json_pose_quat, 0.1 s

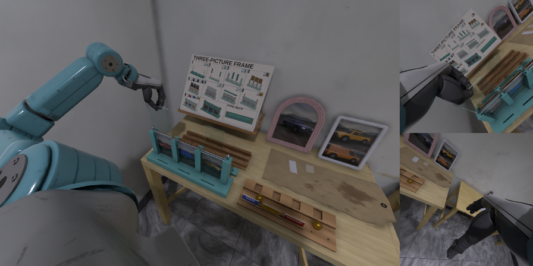R 396 -334 283, 0 0 -100, 100 0 0, 96, tips 15 -12 123, 21 106 124, 4 106 125. L 326 566 304, 7 0 -100, -96 -27 -7, 0, tips 17 -43 122, 22 -56 124, 5 -54 122. Base. Head 51 39. Camera 119 66 605, 49 60 -63, 77 -64 0
{"right": {"position": [0.396, -0.334, 0.283], "rotation": [0.000, -0.707, -0.707, 0.000], "gripper": 0.096, "thumb": [0.015, -0.012, 0.123], "index": [0.021, 0.106, 0.124], "middle": [0.004, 0.106, 0.125]}, "left": {"position": [0.326, 0.566, 0.304], "rotation": [0.020, -0.797, 0.603, -0.030], "gripper": 0.000, "thumb": [0.017, -0.043, 0.122], "index": [0.022, -0.056, 0.124], "middle": [0.005, -0.054, 0.122]}, "base": [0.000, 0.000, 0.000], "head": [0.883, 0.688]}

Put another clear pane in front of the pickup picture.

{"right": {"position": [0.395, -0.334, 0.283]}, "left": {"position": [0.326, 0.566, 0.289], "rotation": [0.023, -0.794, 0.607, -0.035], "thumb": [0.018, -0.057, 0.116], "index": [0.021, -0.048, 0.121], "middle": [0.005, -0.048, 0.119]}}
